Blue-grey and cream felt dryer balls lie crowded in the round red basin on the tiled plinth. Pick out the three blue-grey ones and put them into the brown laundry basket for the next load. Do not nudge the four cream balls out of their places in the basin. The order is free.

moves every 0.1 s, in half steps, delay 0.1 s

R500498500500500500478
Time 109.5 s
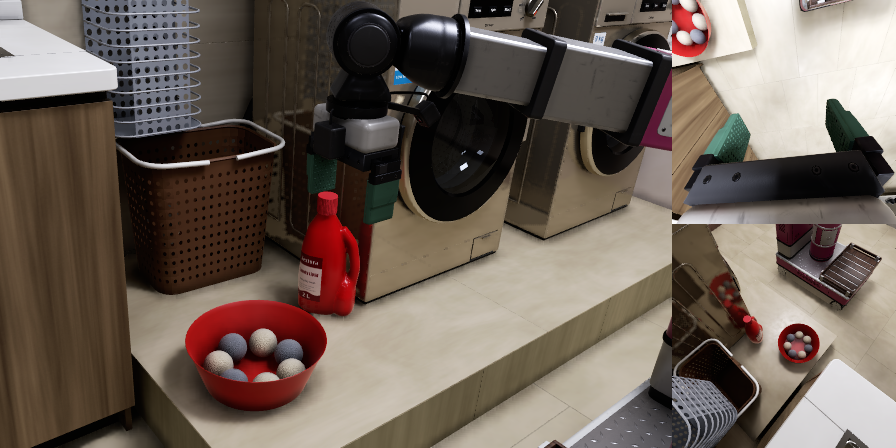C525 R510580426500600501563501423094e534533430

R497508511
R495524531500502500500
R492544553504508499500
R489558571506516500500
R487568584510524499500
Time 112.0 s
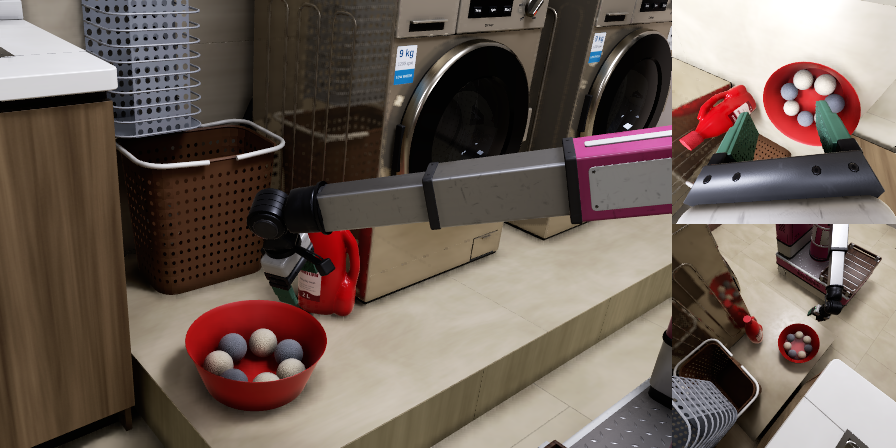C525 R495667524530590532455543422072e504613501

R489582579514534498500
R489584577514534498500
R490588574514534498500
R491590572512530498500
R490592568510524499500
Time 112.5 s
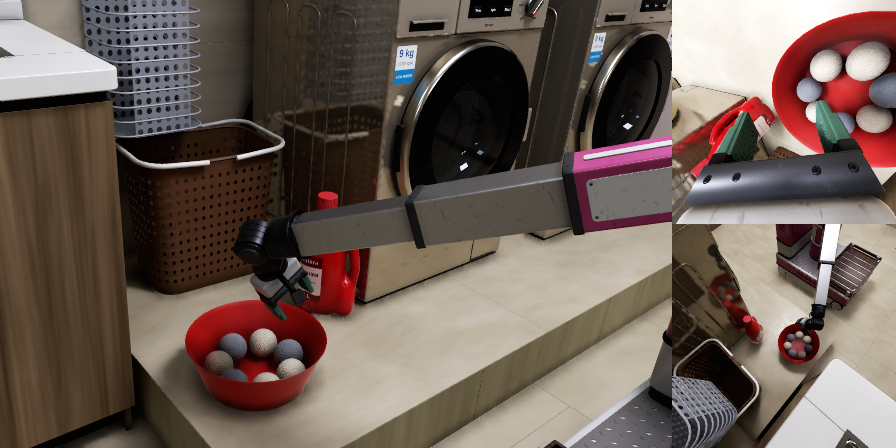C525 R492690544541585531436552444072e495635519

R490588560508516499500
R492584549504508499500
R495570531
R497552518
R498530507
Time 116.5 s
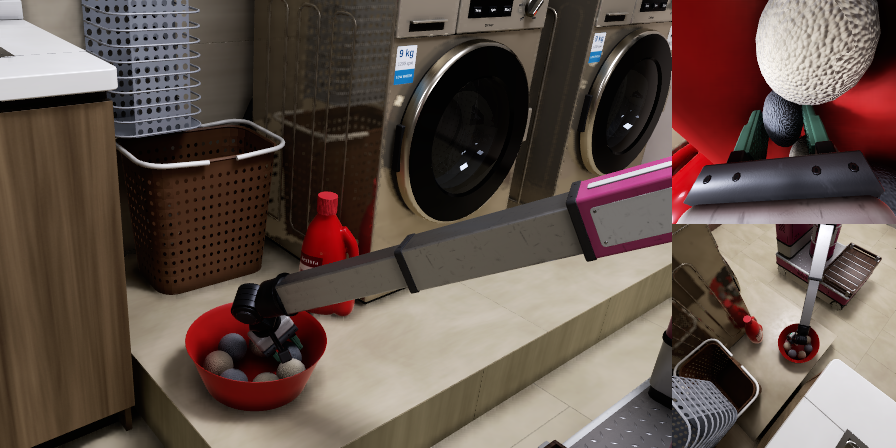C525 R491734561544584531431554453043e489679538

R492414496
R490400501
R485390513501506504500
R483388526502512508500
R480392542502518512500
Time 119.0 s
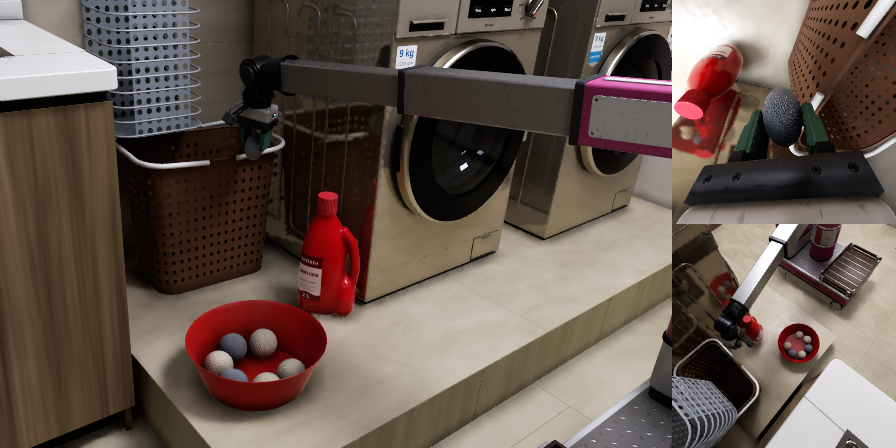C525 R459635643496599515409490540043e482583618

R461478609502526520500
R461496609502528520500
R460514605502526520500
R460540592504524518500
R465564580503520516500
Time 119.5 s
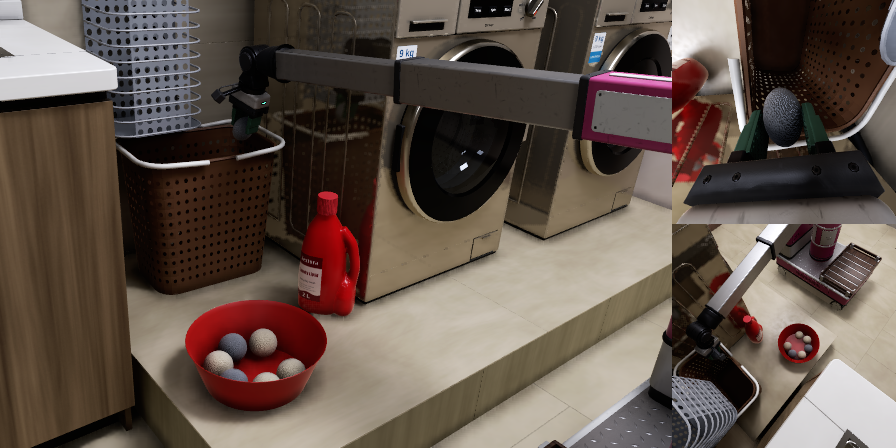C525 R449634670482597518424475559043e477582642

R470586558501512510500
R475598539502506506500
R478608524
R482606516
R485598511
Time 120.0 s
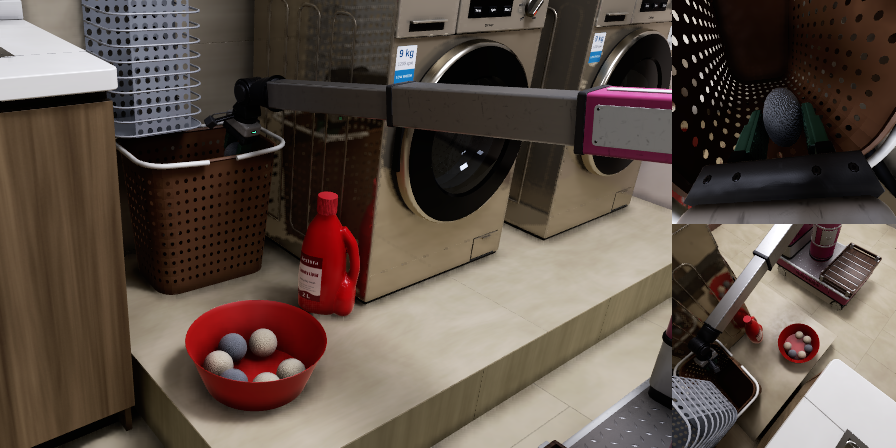C525 R442659682478595521431469565043e472603655

R487582511
R490562507
R493540504500500500534
R496518501
hold
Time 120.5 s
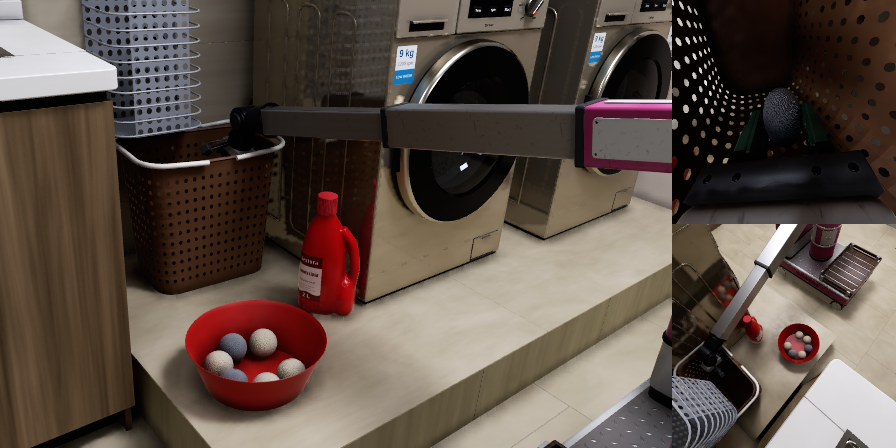C525 R439677684478595521430469565044e469622658

hold
hold
hold
hold
hold
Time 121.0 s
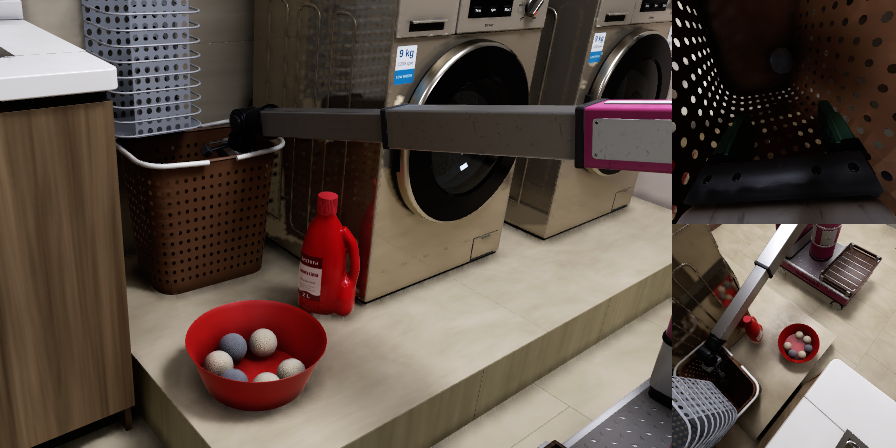C525 R439677684478595521430469565077e468623658

hold
hold
hold
R505472496500500500495
R508444493
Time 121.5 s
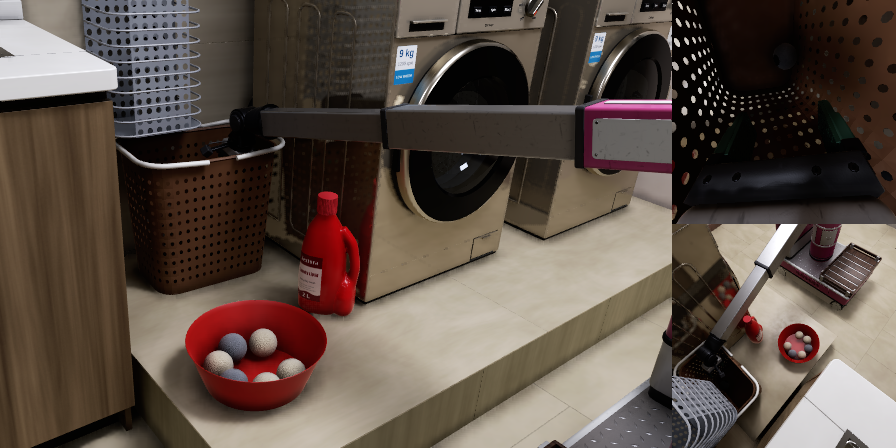C525 R439677684478595521430469565077e468623658

R513414488
R516400484
R520386483
R519384481
R520384471
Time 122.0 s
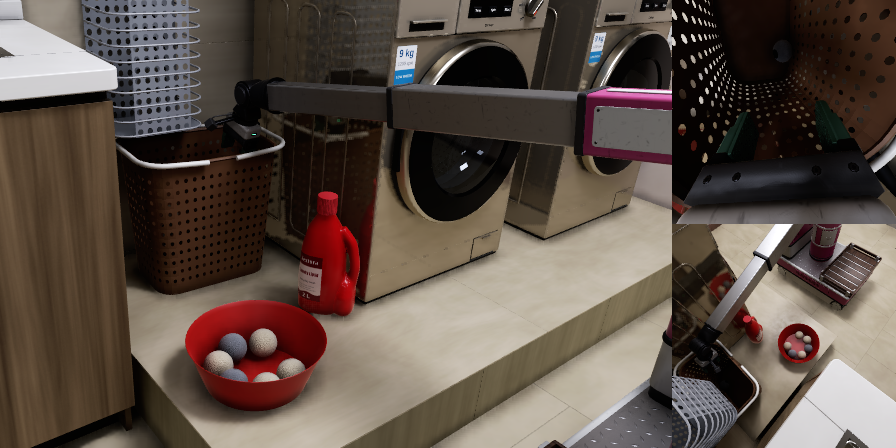C525 R442657681478595521430469565072e472605655

R521394454501500502500
R524410431503500503500
R525432412504500505500
R524460396506500505500
R522484390506500505500
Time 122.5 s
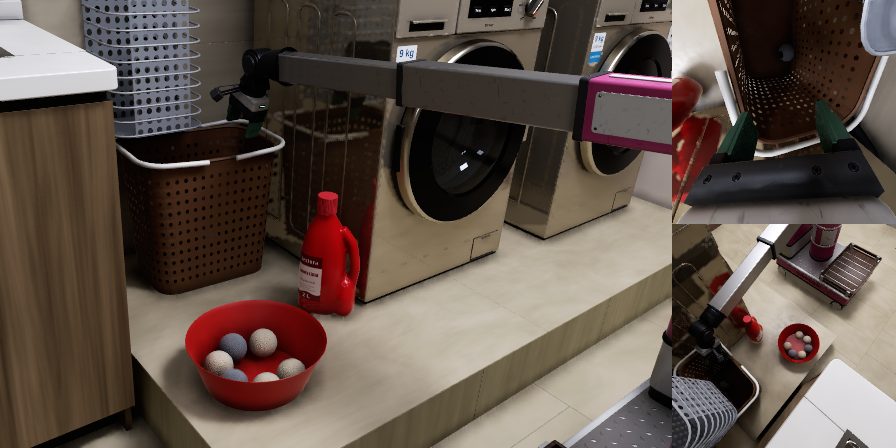C525 R448634668476594522431467565072e479583641

R519508387
R517522388504502505500
R516534390504502505500
R514540391506500505500
R513546395503500503500
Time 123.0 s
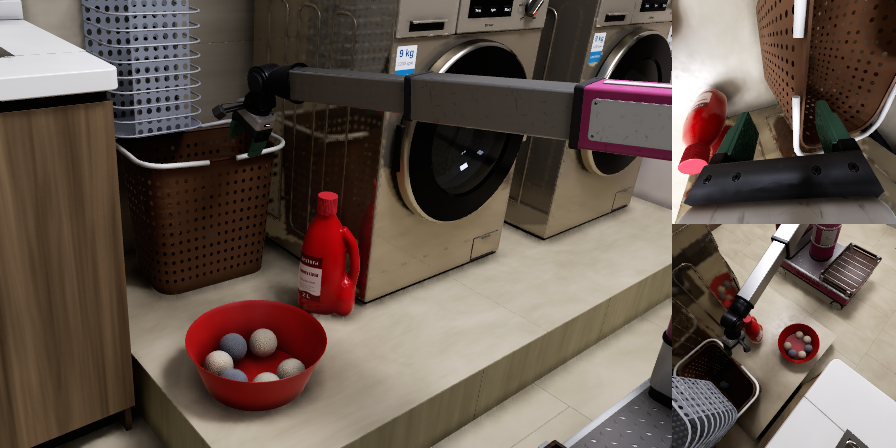C525 R453637638472592527433461564072e487586613

R512552398504500505500
R510556400504500505500
R511560402506500505500
R509562403
R510564405504500505500
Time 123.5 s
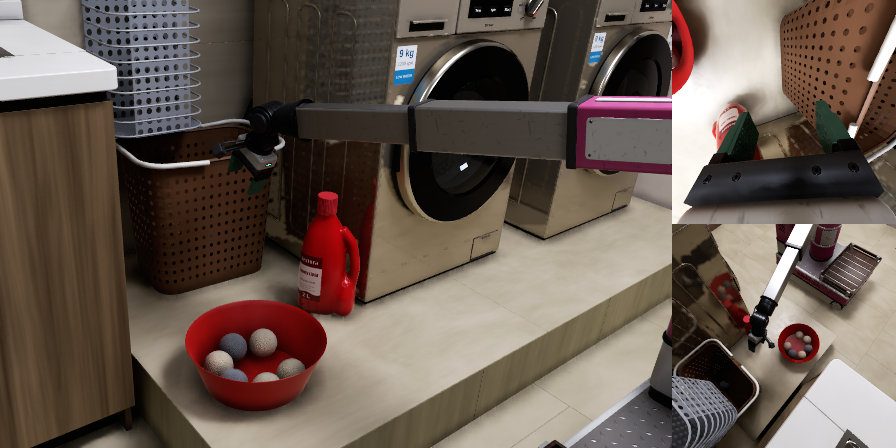C525 R456652613468590530435456562072e492600587

R508568407504500505500
R509570409504500505500
R506572412503500503500
R506576414505500503500
R507576416506502505500
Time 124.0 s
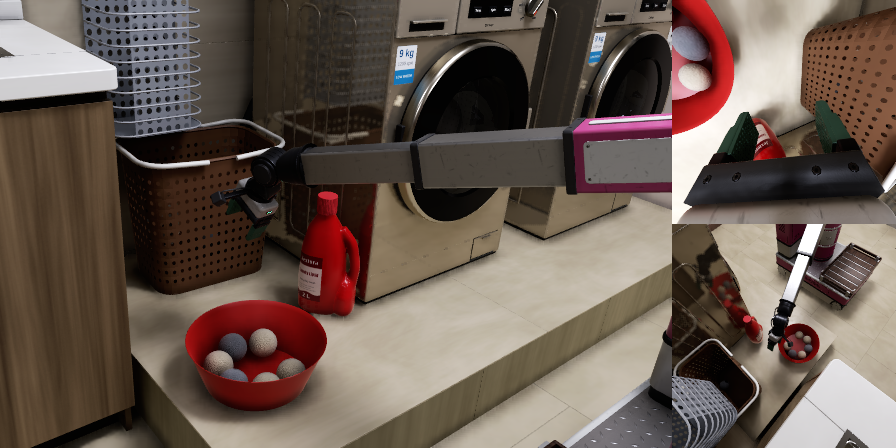C525 R459670590465588533437452560072e497617564

R507580416504502505500
R506582420504500505500
R506584425504500505500
R507588429503500503500
R504590434503500501500
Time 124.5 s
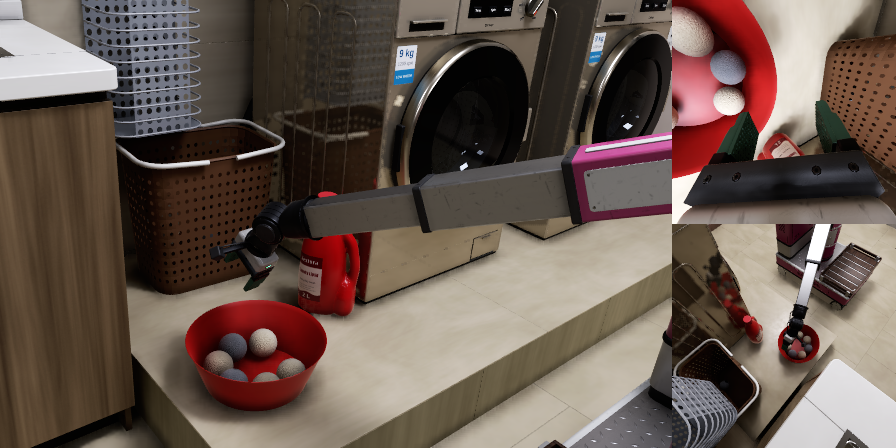C525 R460689572462585537439447559072e500638544

R504586446
R501578458501500502500
R502560474
R500542487
R501520496
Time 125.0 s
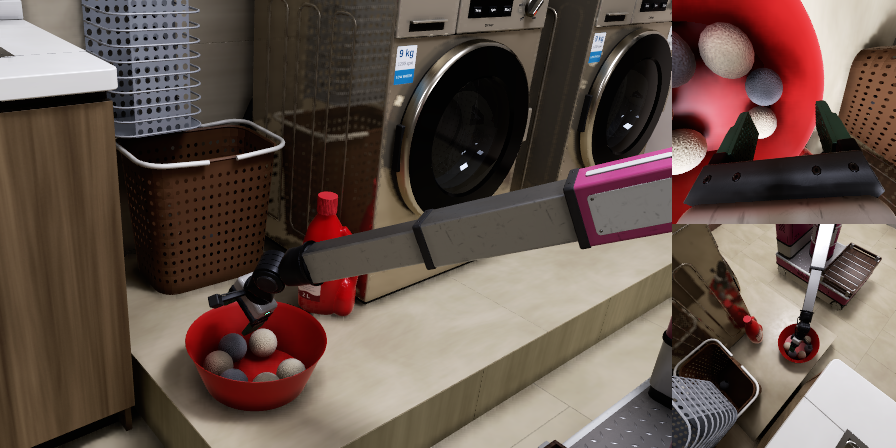C525 R461711559460584538440445558072e501657533

hold
hold
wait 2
R500516500
R500538500
R497556503
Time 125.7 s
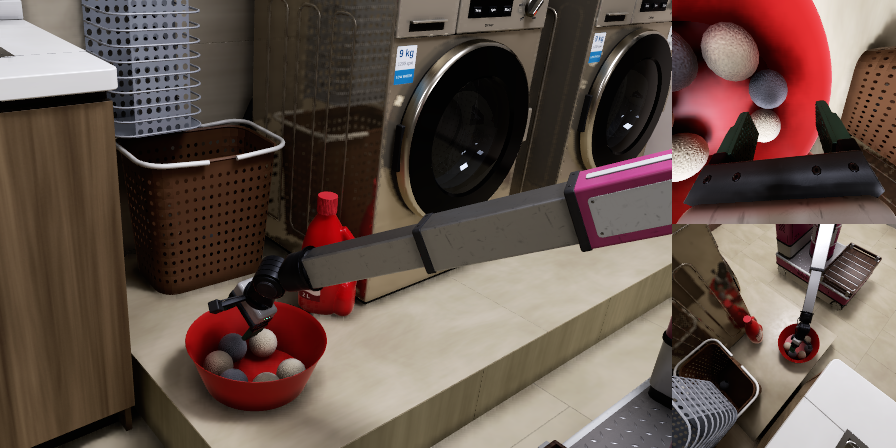C525 R461714559460584538440445558072e501661532

R494560506501500497500
R491560511
R490554514
R488540514
R489528512
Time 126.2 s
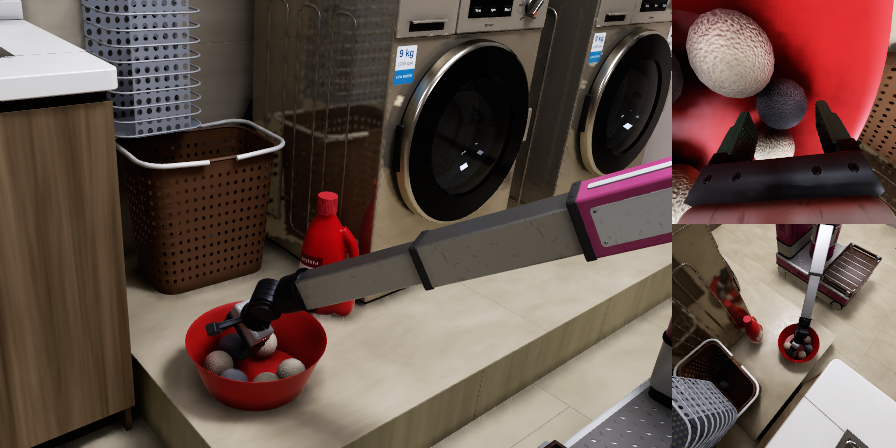C525 R460730561461584538439446558072e498675534

R490516509
R494510506
hold
R500500500
R500496500500500500469
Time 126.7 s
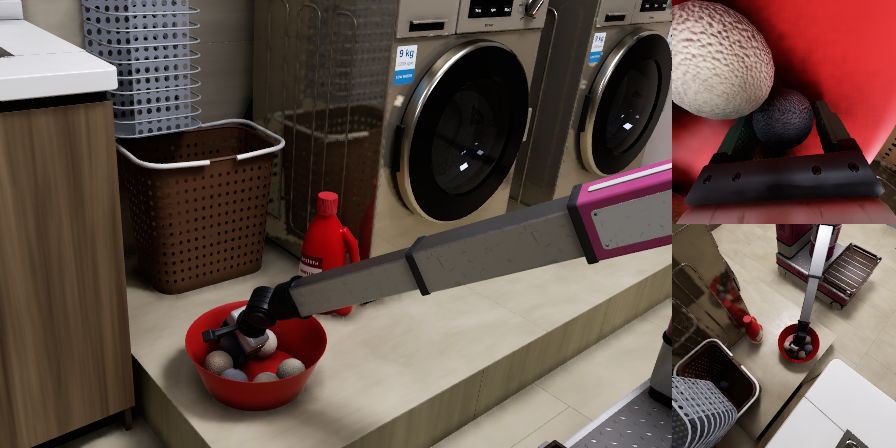C525 R458735563461584538439446558072e496680537

hold
hold
hold
hold
hold
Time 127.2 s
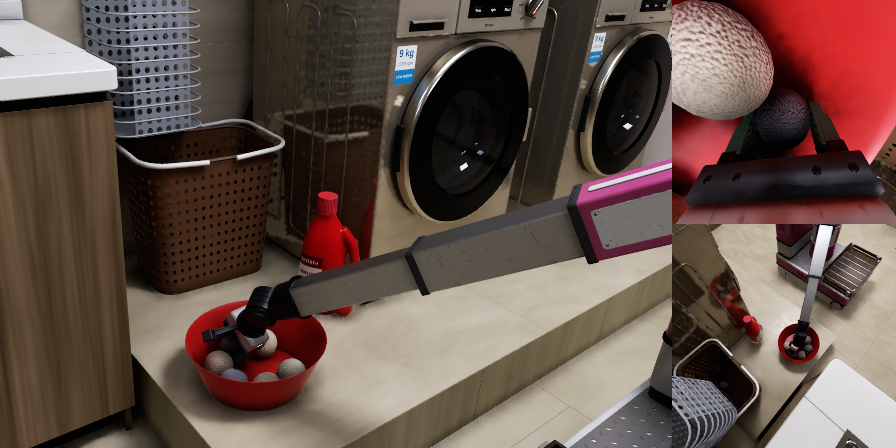C525 R458735563461584538439446558058e496680537

hold
hold
hold
hold
R503472497500500500496
R505444494
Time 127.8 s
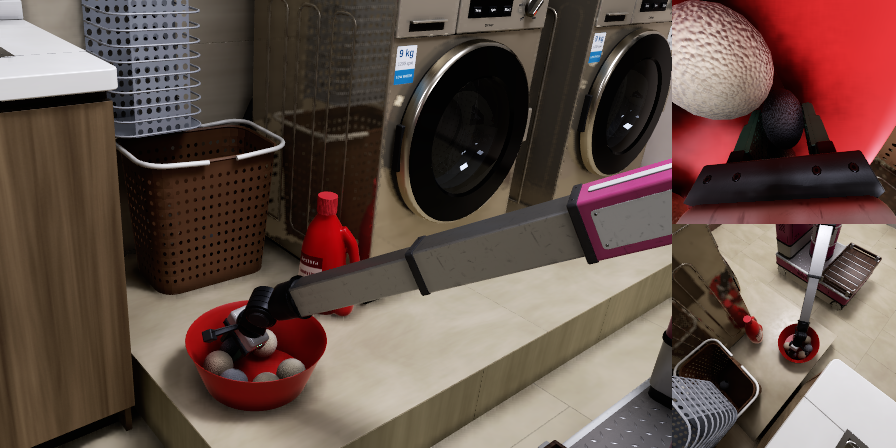C525 R458735563461584538439446558044e496680537

R507414496
R508398504
R507388521
R505390536498500501500
R501392550497500499500
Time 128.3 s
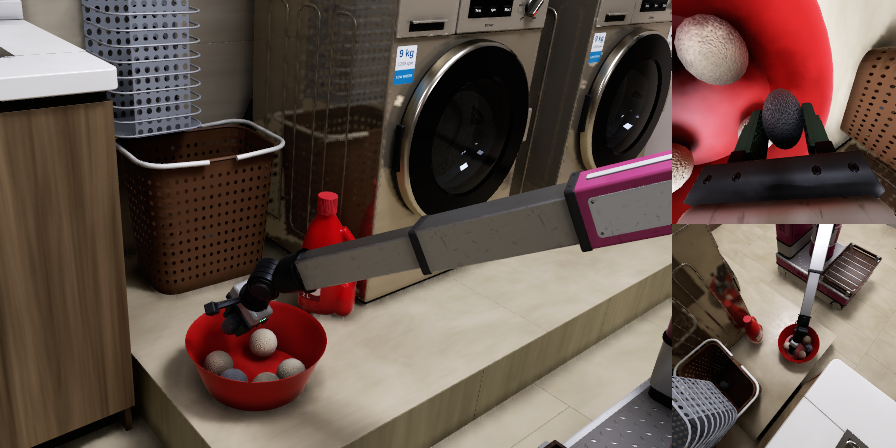C525 R459718563462584538439446558043e498661537

R501394556497500497500
R500398561496498495500
R500400565
R498402568497500497500
R500404571497500497500
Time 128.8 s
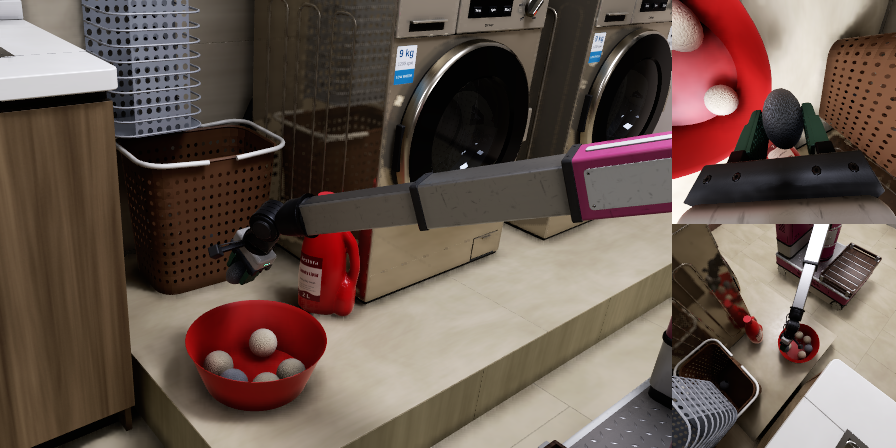C525 R459692577463586535437449559043e498637551

R498406572497500497500
R498408574497500497500
R497410576497500497500
R496412579497500497500
R496412581497500497500
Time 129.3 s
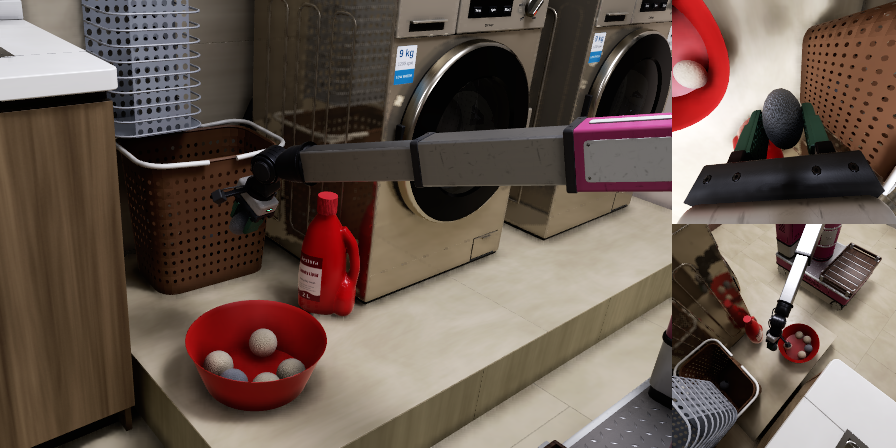C525 R458667597466589532436454561043e496615570

R494416582496500495500
R496416585
R494420586497500497500
R494424588497500497500
R492426593497498497500
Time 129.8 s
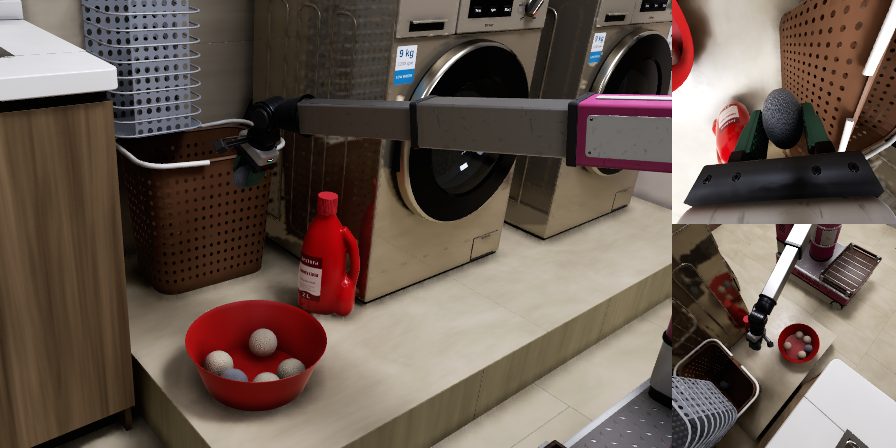C525 R457646618469591529434458563043e493596591

R490432595497498497500
R489434598497500497500
R488444600496500495500
R487452605496500495500
R484466608497500497500
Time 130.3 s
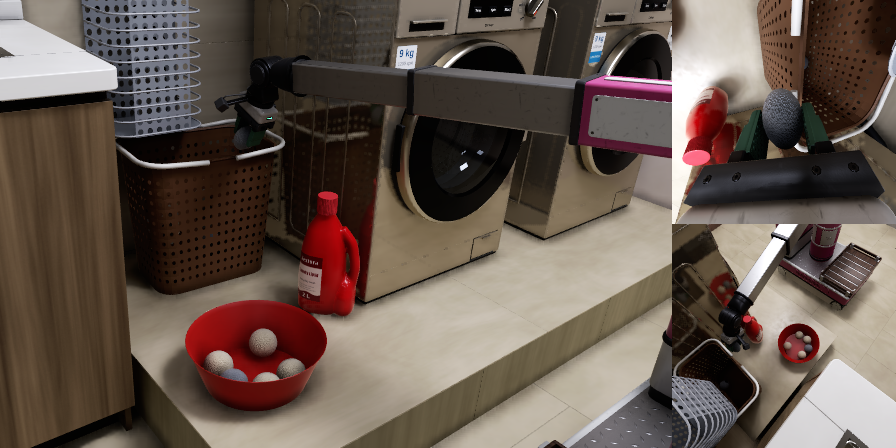C525 R454630643472593525433462564043e488581615

R480484609497500497500
R479510607497500497500
R474536598497500497500
R475564581499500496500
R476584564499500496500
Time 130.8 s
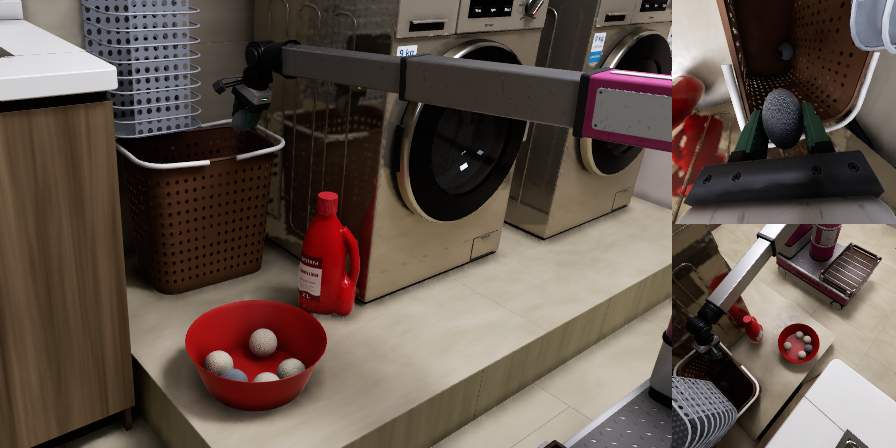C525 R449630670475594522431467565043e480580643

R477600545
R479604532
R481610519
R482606516
R483600514
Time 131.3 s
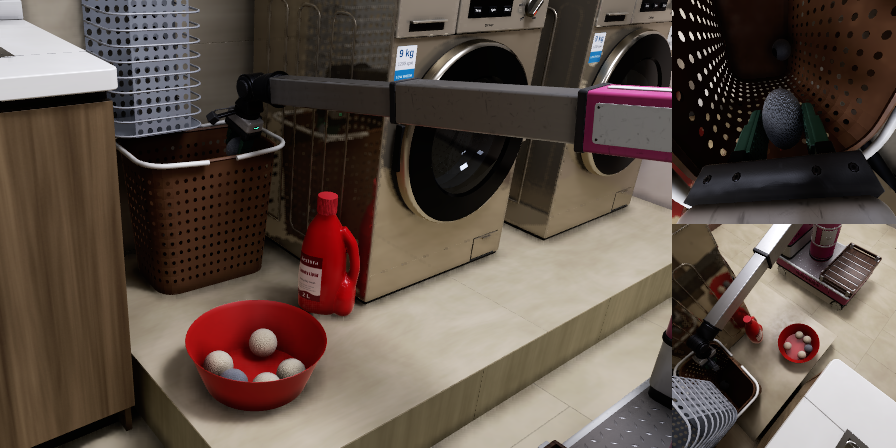C525 R443655682477595521431469565043e473603655

R485584511
R490562507
R491538505500500500534
R496518501
hold
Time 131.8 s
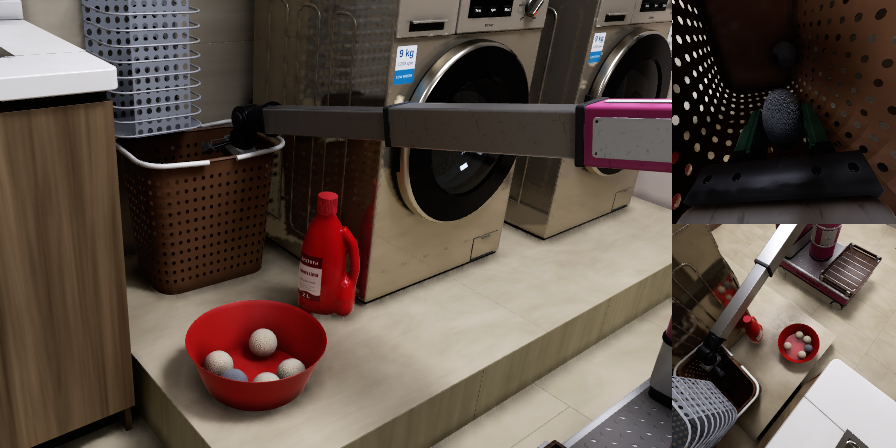C525 R440676684477595521431469565048e470622658

hold
hold
hold
hold
hold
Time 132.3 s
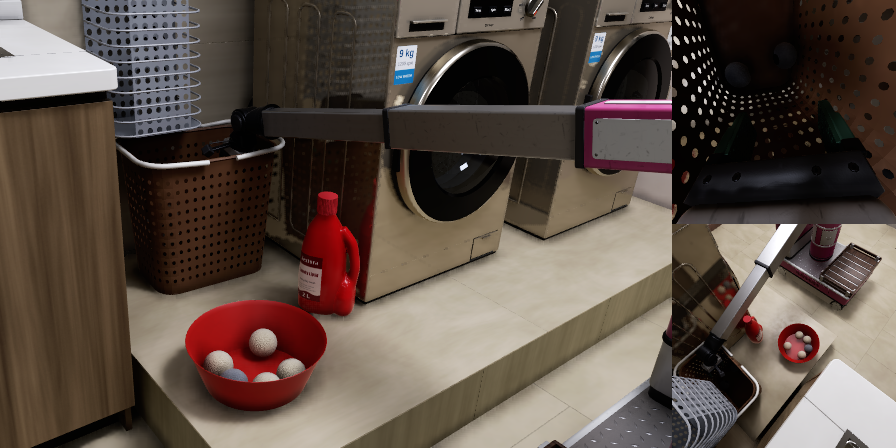C525 R439677684477595521431469565077e469623658

hold
hold
hold
hold
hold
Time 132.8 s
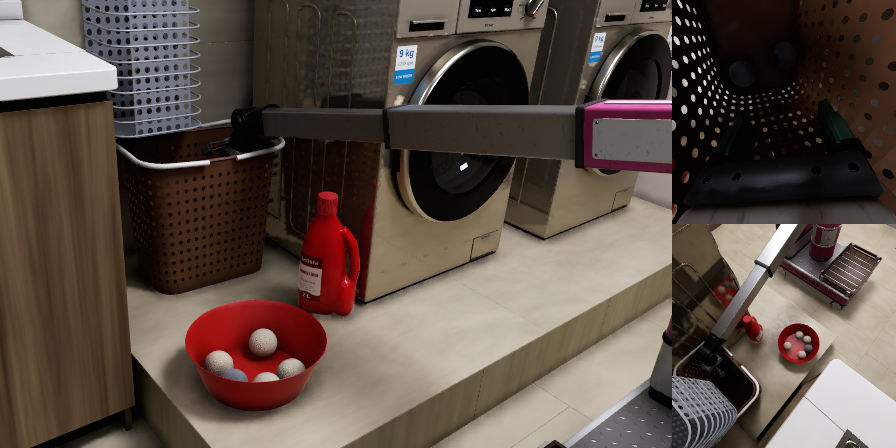C525 R439677684477595521431469565077e469623658

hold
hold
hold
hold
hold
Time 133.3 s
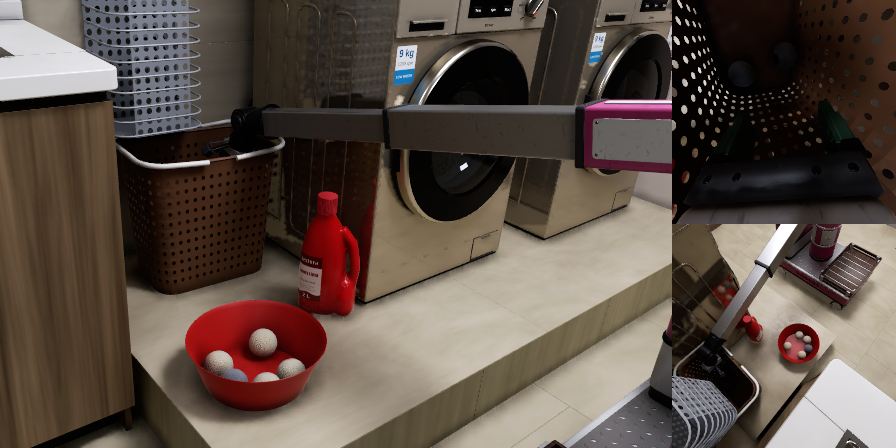C525 R439677684477595521431469565077e469623658

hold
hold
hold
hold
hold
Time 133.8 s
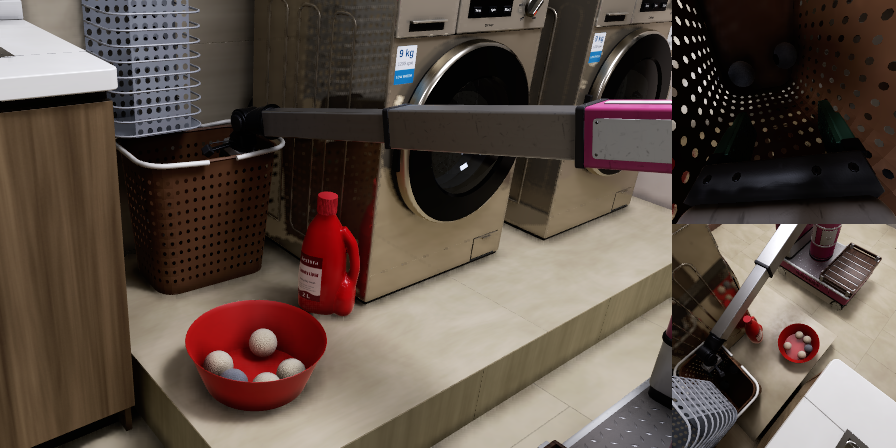C525 R439677684477595521431469565077e469623658

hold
R505470496500500500496
R508442493
R515410487
R516394484
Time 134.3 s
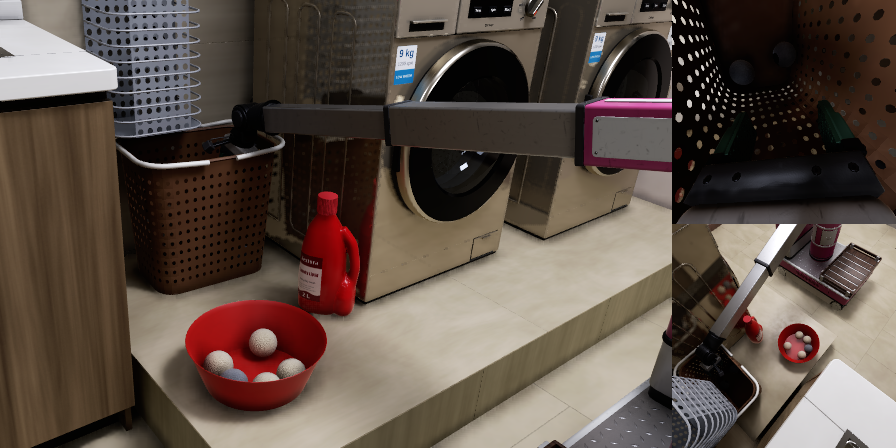C525 R440674684477595521431469565077e470618658

R520380483
R520380483
R520378483
R519378479
R521380472498502501500
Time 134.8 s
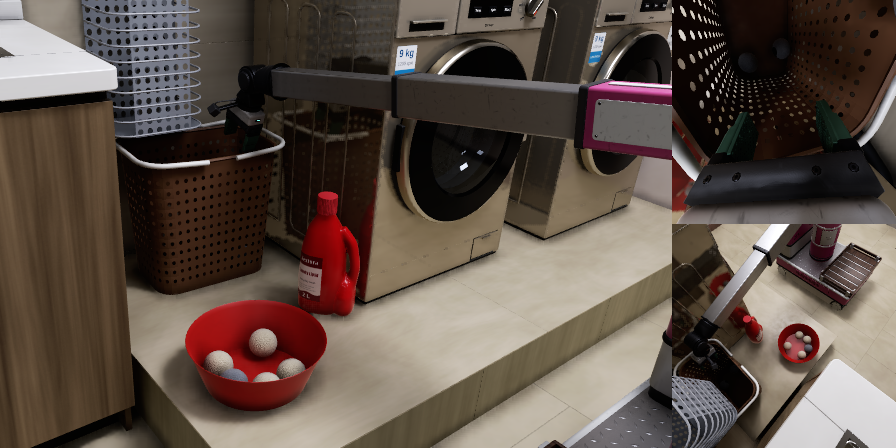C525 R445644680477595521431469565073e475593653

R523386459494506500500
R527398439489514499500
R527412420484520497500
R527438401482522495500
R524462390480524496500
